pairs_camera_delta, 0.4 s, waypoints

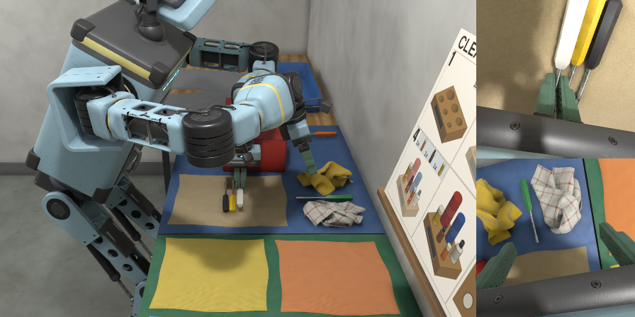R 183 0 1226, 35 82 45, 1 47 -88, 110. L 6 76 1380, -1 88 48, -100 -1 0, 5. Base. Camera 769, 0 -87 -48

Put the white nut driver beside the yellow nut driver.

R: position x=+0 y=+0 z=+0 | L: position x=+0 y=+14 z=+7 rotation rx=-0.1 ry=+0.0 rz=+0.0 grip=-5
